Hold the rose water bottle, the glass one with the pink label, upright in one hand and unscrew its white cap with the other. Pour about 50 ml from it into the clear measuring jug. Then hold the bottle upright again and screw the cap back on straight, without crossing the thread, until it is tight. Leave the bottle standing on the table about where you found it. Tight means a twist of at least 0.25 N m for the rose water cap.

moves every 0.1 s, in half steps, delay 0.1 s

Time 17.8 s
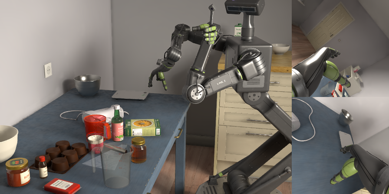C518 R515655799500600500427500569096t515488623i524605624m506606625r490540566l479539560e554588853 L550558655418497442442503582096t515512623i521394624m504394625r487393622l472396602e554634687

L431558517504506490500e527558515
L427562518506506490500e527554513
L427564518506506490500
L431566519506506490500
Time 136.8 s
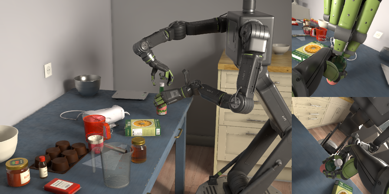C518 R519640760500600500600500505055t515512624i524582625m507582625r490540566l478540559e544578807 L517665763446558561579511560029t518481623i521440624m502433625r487430621l471436609e609645688

hold
hold
hold
hold
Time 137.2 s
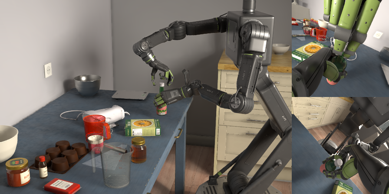C518 R519640760500600500600500505055t515512624i524582625m507582625r490540566l478540559e544578807 L517665763446558561579511560029t518481623i521440624m502433625r487430621l471436609e609645688

hold
hold
hold
hold
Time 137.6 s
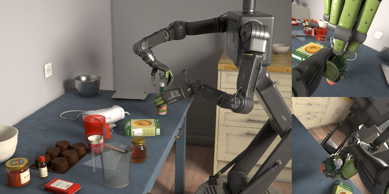C518 R519640760500600500600500505055t515512624i524582625m507582625r490540566l478540559e544578807 L517665763446558561579511560029t518481623i521440624m502433625r487430621l471436609e609645688

hold
hold
hold
hold
